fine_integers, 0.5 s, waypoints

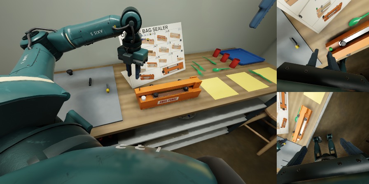R 412 -65 384, 0 0 -100, 0 -100 0, 110. L 403 282 144, 1 1 -100, 10 -100 0, 30. Base. Head 34 46. Camera 96 46 430, 57 39 -72, 57 -82 0
41158,-6542,38420,-31408,3,10,11000,40290,28247,14370,-31329,-1554,-177,3013,0,0,0,6009,7997

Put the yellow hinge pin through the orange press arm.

41146,-6534,38430,-31416,2,1,11000,35286,37110,11573,-29975,-9242,-72,3013,-3,-3,0,6004,7992
